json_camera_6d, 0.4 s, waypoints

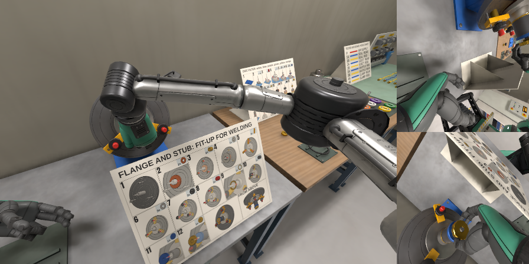R -167 -17 489, -46 -15 87, 36 87 33, 42, tips 15 20 124, 24 77 125, 6 77 125, -10 40 60, -21 40 55. L -326 194 367, 94 16 -29, -22 -34 -91, 75, tips 15 -2 124, 23 -92 126, 6 -91 125, -10 -40 66, -22 -39 60. Base. Head -10 36. Camera 545, 1 -79 -62
{"right": {"position": [-0.167, -0.017, 0.489], "rotation": [0.812, -0.466, 0.351, 0.355, 0.873, 0.335], "gripper": 0.042, "thumb": [0.015, 0.020, 0.124], "index": [0.024, 0.077, 0.125], "middle": [0.006, 0.077, 0.125], "ring": [-0.010, 0.040, 0.060], "little": [-0.021, 0.040, 0.055]}, "left": {"position": [-0.326, 0.194, 0.367], "rotation": [0.242, -0.926, 0.289, -0.224, -0.343, -0.912], "gripper": 0.075, "thumb": [0.015, -0.002, 0.124], "index": [0.023, -0.092, 0.126], "middle": [0.006, -0.091, 0.125], "ring": [-0.010, -0.040, 0.066], "little": [-0.022, -0.039, 0.060]}, "base": [0.000, 0.000, 0.000], "head": [-0.168, 0.629]}

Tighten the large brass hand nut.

{"right": {"position": [-0.165, -0.017, 0.490], "rotation": [0.796, 0.359, 0.487, -0.385, 0.922, -0.050], "gripper": 0.027, "thumb": [0.016, 0.045, 0.118], "index": [0.022, 0.063, 0.122], "middle": [0.006, 0.064, 0.121], "ring": [-0.010, 0.041, 0.057], "little": [-0.021, 0.041, 0.051]}, "left": {"position": [-0.326, 0.194, 0.367], "rotation": [0.242, -0.926, 0.289, -0.225, -0.343, -0.912], "gripper": 0.075, "thumb": [0.015, -0.002, 0.124], "index": [0.023, -0.091, 0.126], "middle": [0.006, -0.092, 0.125], "ring": [-0.010, -0.040, 0.066], "little": [-0.021, -0.039, 0.059]}, "base": [0.000, 0.000, 0.000], "head": [-0.168, 0.629]}
